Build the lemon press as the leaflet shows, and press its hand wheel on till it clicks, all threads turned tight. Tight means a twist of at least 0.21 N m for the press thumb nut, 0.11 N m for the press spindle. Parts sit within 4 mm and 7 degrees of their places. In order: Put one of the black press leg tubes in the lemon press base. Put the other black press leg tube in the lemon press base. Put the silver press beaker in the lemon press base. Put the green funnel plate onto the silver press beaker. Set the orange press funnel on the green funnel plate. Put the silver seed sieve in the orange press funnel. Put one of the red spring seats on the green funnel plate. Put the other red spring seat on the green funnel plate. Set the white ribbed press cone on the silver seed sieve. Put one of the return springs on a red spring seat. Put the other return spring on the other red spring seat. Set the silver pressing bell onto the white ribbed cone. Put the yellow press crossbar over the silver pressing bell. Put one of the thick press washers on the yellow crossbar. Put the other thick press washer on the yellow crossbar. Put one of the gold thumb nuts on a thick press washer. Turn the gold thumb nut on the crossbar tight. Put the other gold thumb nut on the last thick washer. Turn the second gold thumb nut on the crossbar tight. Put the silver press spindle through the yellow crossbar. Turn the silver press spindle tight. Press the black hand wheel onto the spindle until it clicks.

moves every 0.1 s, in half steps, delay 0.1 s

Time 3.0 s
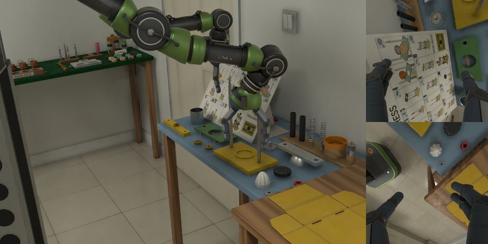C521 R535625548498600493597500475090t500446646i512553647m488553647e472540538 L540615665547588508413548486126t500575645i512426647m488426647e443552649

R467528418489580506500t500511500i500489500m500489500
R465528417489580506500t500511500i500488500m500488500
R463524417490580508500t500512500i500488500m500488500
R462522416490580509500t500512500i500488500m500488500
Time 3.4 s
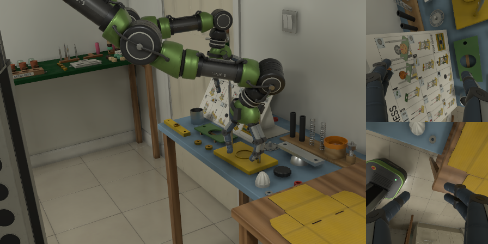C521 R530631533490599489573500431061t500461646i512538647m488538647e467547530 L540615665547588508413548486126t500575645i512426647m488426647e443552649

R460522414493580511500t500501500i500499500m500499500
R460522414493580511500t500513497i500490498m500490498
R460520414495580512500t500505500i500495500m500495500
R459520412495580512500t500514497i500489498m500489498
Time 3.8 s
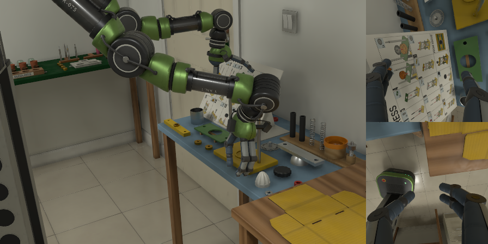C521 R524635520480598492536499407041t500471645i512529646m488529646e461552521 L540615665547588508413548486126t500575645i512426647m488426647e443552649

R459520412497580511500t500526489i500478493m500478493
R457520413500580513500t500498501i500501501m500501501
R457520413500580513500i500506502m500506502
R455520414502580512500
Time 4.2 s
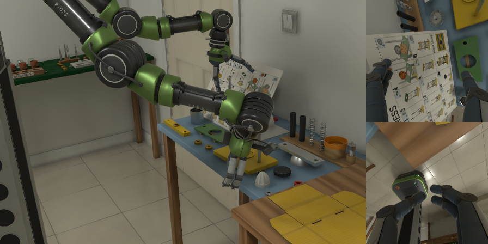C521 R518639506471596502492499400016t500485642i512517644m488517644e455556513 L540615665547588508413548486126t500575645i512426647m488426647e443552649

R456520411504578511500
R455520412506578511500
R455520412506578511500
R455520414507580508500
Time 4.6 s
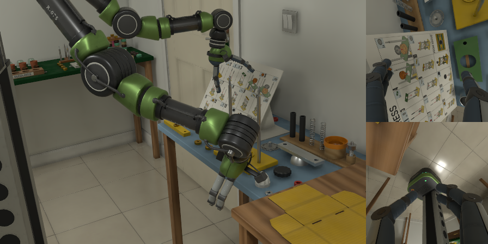C521 R511642492469593518450500414035t500473646i512525646m488525646e448558505 L540615665547588508413548486126t500575645i512426647m488426647e443552649

R455520414507580508500
R455520414509580508500
R460516423508570506500
R467514437508558504500
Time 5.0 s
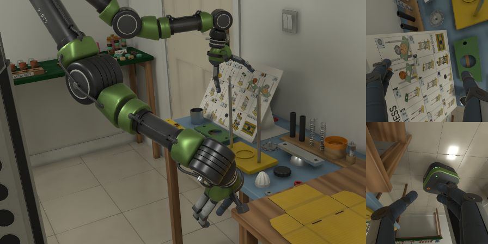C521 R505645480475591532421499439035t500473646i512525647m488525647e441560498 L540615664547588508413548486126t500575645i512426647m488426647e443552649

R476510457504540501500
hold
R493500492
hold
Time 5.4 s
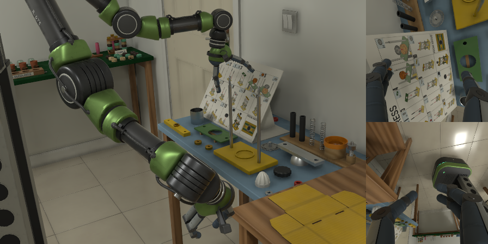C521 R501647471483589542407500463036t500473646i512525647m488525647e436561495 L540615664547588508413548486126t500575645i512426647m488426647e443552649

hold
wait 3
R497494503
R495494504
hold
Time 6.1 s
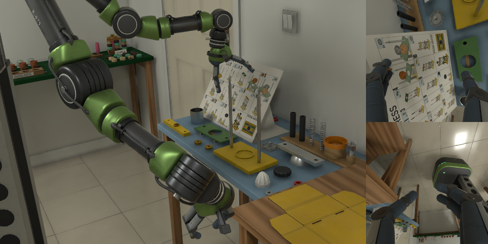C521 R501647471484589542407500463036t500473646i512525647m488525647e436561495 L540615664547588508413548486126t500575645i512426647m488426647e443552649

hold
hold
L496496501
R499486503e506486498 L496486501e504486501
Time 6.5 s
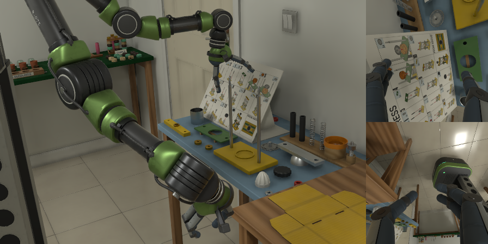C521 R501647471484589542407500463036t500473646i512525647m488525647e435562495 L540615664547588508413548486126t500575645i512426647m488426647e443552649

R499470503e506468498 L497470503e504468501
R499450503e504452499 L497452503e504452501
R496436501e501446502 L497436503e504442501
R496430501e499444503 L496432501e504440501
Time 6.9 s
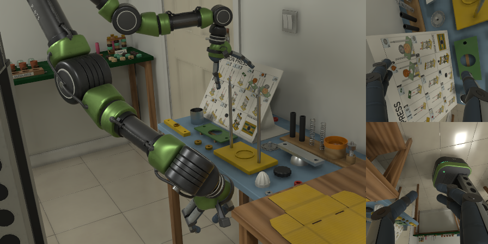C521 R501643471484589542407500463036t500473646i512525647m488525647e435559495 L540611665547588508413548486126t500575645i512426647m488426647e443549649

R496432501e501444502 L496434501e504440501
R497438503e504442499 L496442501e504440501
R499450503e509436495 L498452501e504438501
Re510448492 L498470501e504452501
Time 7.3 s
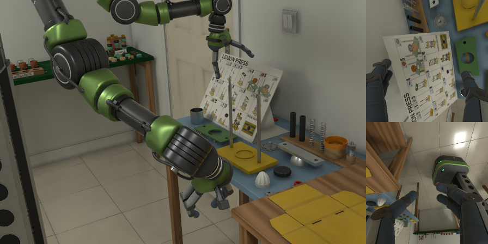C521 R501633471484589542407500463036t500473646i512525647m488525647e434550496 L540601665547588508413548486126t500575645i512426647m488426647e443540649

hold
hold
hold
hold
R496496501 B501500502
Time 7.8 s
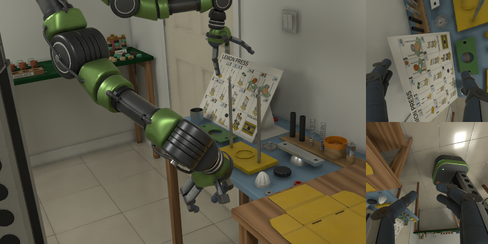C521 R501629471484589542407500463036t500473646i512525647m488525647e435544495 L540597664547588508413548486126t500575645i512426647m488426647e443534649

B505501509
B512501520
B519502532
B525503542
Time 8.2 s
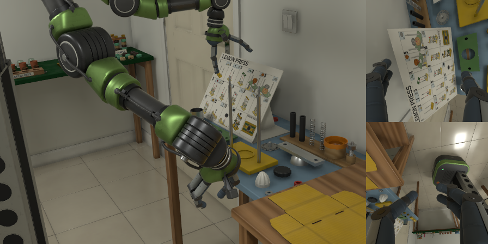C521 R507629477482589541408501460036t500473646i512525647m488525647e440544498 L539597671547588510414548483126t500575645i512426647m488426647e444534652

B531504552
B536505560
B540506568
B543507573
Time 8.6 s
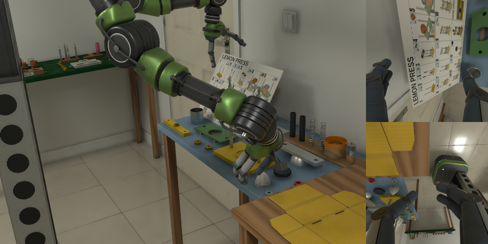C521 R532629500477589538415500448036t500473646i512525647m488525647e463544513 L537597697545588516417548472126t500575645i512426647m488426647e445534666

B546507578
B547508581
B547508582
B547508580
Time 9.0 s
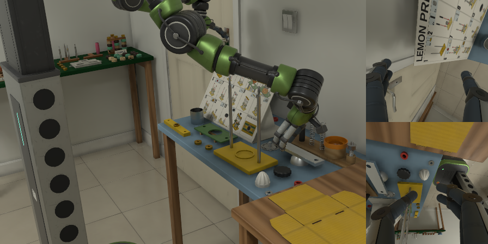C521 R567629552468589531431500428036t500473646i512525647m488525647e494544542 L523597744540588527427548452126t500575645i512426647m488426647e442534687

B546507578
B543507574
B540506569
B536505561
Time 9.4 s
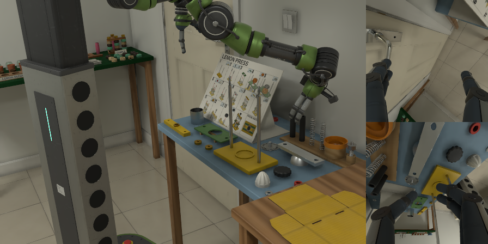C521 R587629604461589523448500414036t500473646i512525647m488525647e518544578 L501598781533588535439548436126t500575645i512426647m488426647e434534708

B531504553
B525503543
B519502533
B512502521
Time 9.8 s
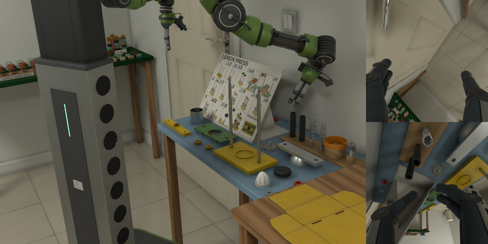C521 R593629639459589517462500408036t500473646i512525647m488525647e529544606 L482598802527588539449548428126t500575645i512426647m488426647e426535720

B506501510
hold
hold
hold
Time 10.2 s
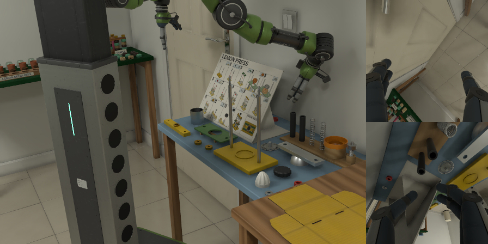C521 R594629646458589516464500407036t500473646i512525647m488525647e531544613 L478597805526588540451548427126t500575645i512426647m488426647e423535723

hold
hold
hold
hold
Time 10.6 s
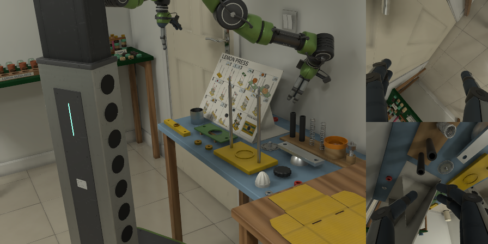C521 R594629646458589516464500407036t500473646i512525647m488525647e532544613 L478597805526588540451548427126t500575645i512426647m488426647e424534724

hold
hold
R497498499501516502500 Lt500493500i500507500m500507500
R497500499501532504500 Lt500488500i500512500m500512500
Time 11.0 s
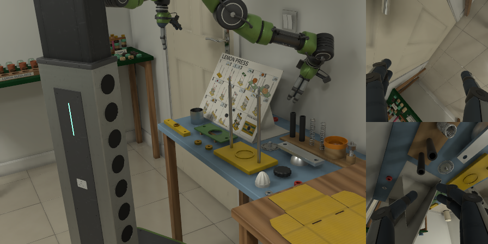C521 R594629646458589516464500407036t500473646i512525647m488525647e532544613 L478597805526588540451548427126t500575645i512426647m488426647e424534724

R497504499504552505500 Lt500488500i500512500m500512500
R496506501506566506500 Lt500489500i500511500m500511500
R496508501507574508500 Lt500489500i500511500m500511500
R496508501509578508500 Lt500489500i500511500m500511500
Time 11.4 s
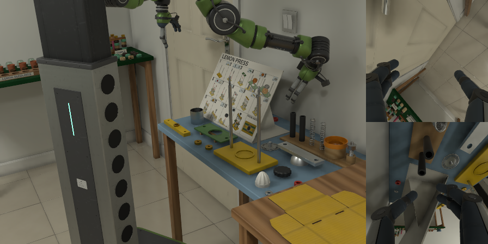C521 R594630646462588529439500421036t500473646i512525647m488525647e526548612 L478597805526588540451548427103t500560646i512441647m488441647e424534724

R496510501509580508500 Lt500489500i500511500m500511500
R495512504510580505500 Lt500489500i500511500m500511500
R497512503510580505500 Lt500489500i500511500m500511500
R497516505511576503500 Lt500489500i500511500m500511500
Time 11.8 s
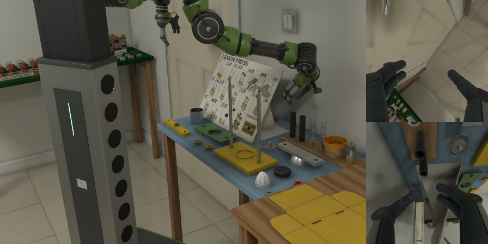C521 R594632647473585546414500449036t500473646i512525647m488525647e513553610 L478597805526588540451548427079t500549646i512453647m488453647e424534724

R497528505509560501500 Lt500489500i500512500m500512500
R497542503506540500500 Lt500488500i500512500m500512500
R496538501502522499500 Lt500488500i500512500m500512500
Lt500495499i500504499m500504499
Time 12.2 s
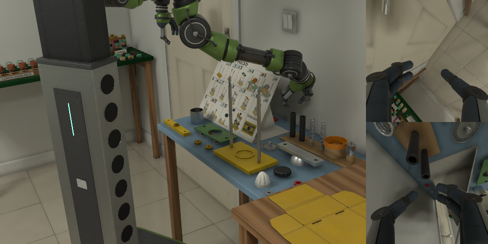C521 R594637648491582557401500484036t500473646i512525647m488525647e503556610 L478597805526588540451548427049t500534646i512468647m488468647e424534724

R497508499500504500500 Lt500481494i500515496m500515496
Lt500497499i500502499m500502499
Lt500484495i500513497m500513497
Lt500505503i500498502m500498502
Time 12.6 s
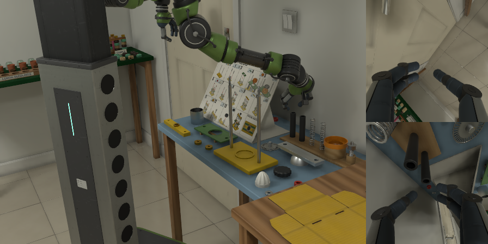C521 R594639648492582557401500487036t500473646i512525647m488525647e503557610 L478597805526588540451548427027t500521643i512477645m488477645e424534724

R498498501 Lt500492498i500507499m500507499
Lt500508503i500495502m500495502
L495498497
hold
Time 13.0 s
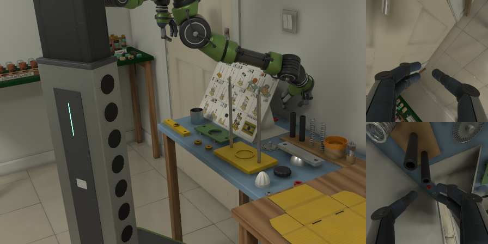C521 R594639648492582557401500487036t500473646i512525647m488525647e503557610 L478597805526588540451548427024t500520644i512480646m488480646e424534724

Lt500503501
hold
hold
R499514498
R499532498 L497498499
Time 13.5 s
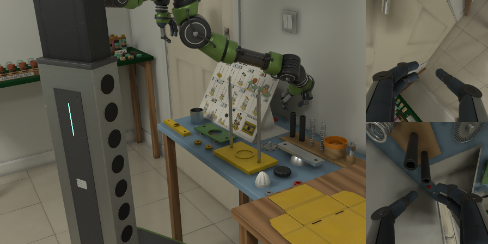C521 R594639648492582557401500487036t500473646i512525647m488525647e503556610 L478597805526588540451548427032t500525646i512476646m488476646e424534724

R499550498
R499556498
R499550498499498498500
R499540498
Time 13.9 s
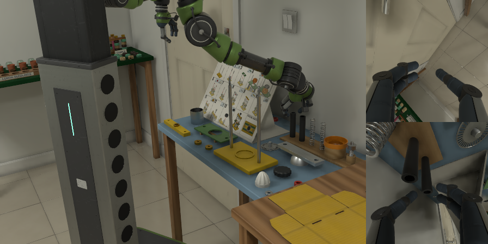C521 R595647648492581558401500487036t500473646i512525647m488525647e507555610 L478597805526588540451548427032t500525646i512476646m488476646e424534724

R499524498
R497512499
hold
hold
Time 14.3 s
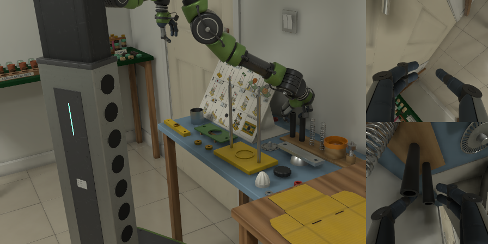C521 R595651648492582557401500486036t500473646i512525647m488525647e512554611 L478597805526588540451548427032t500525646i512476646m488476646e424535724

hold
Rt500505500i500496500m500496500
Rt500506500i500495500m500495500
hold
Rt500506500i500495500m500495500
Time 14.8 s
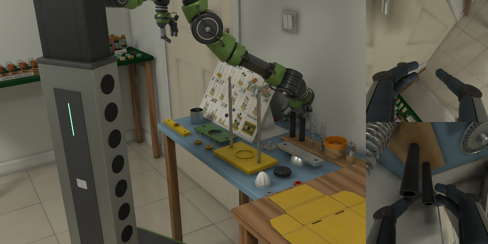C521 R595651648492582557401500486030t500477646i512523647m488523647e512554611 L478597805526588540451548427032t500525646i512476646m488476646e424535724

Rt500506500i500495500m500495500
Rt500506500i500495500m500495500
Rt500506500i500495500m500495500
Rt500503500i500495500m500495500
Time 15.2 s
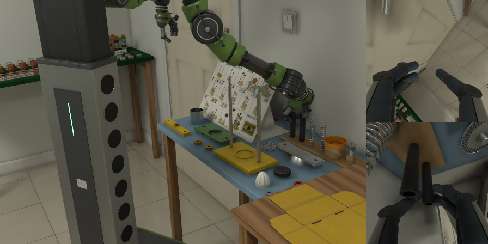C521 R595651648492582557401500486017t500484646i512517647m488517647e512554611 L478597805526588540451548427032t500525646i512476646m488476646e424534724

Rt500504498i500498499m500498499
Rt500510495i500493497m500493497
Rt500516492i500489495m500489495
Rt500517492i500487495m500487495
R498496501t500515493m500487495
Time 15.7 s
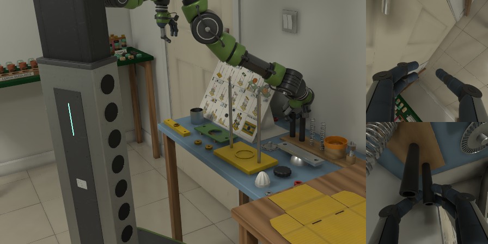C521 R595651648492582557401500486013t500486645i512516646m488516646e512554611 L478597805526588540451548427032t500525646i512476646m488476646e424534724

R498488501
R497478499
R497462499
R497448499
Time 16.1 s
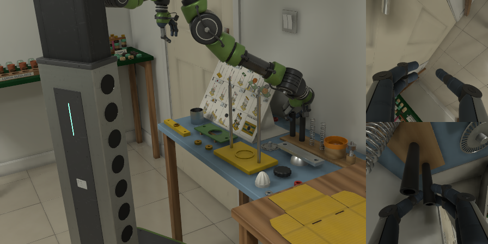C521 R595651648492582557401500486012t500487644i512516646m488516646e511554611 L478597805526588540451548427032t500525646i512476646m488476646e424534724

R497440499
R498440501
R497458499
hold
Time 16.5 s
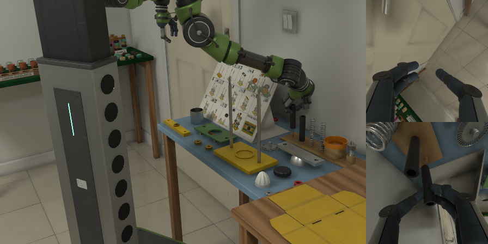C521 R595642648492582557401500486012t500487644i512516646m488516646e505556610 L478597805526588540451548427032t500525646i512476646m488476646e424534724

R497490499
hold
hold
hold
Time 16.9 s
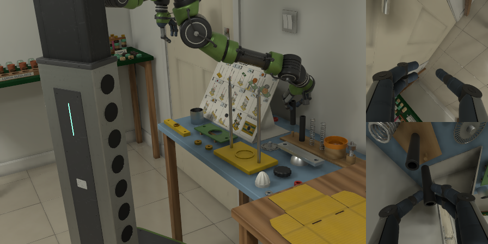C521 R595639648492582557401500486012t500487644i512516646m488516646e503556610 L478597805526588540451548427032t500525646i512476646m488476646e424534724

R491492497502500499500
R483482493502498499500t500513495i500487495m500487495
R468464485502496499500
R453446479500492500500
